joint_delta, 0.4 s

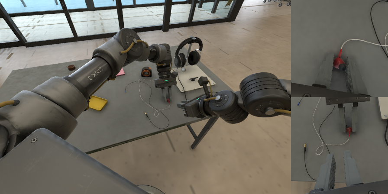R joints 95 18 -97 119 -48 -29 -54, 501 50 943, 40 59 -70, 83 -56 0, 16. L joints 95 6 -142 48 -38 73 -164, 601 136 836, -44 -41 -80, -69 73 0, 21. Torso joints 668. Base. Camera 121 36 1363, 61 31 -73, 45 -89 0

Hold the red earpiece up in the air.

R502497502494499504499500 L509501498503499511503489 B500500500
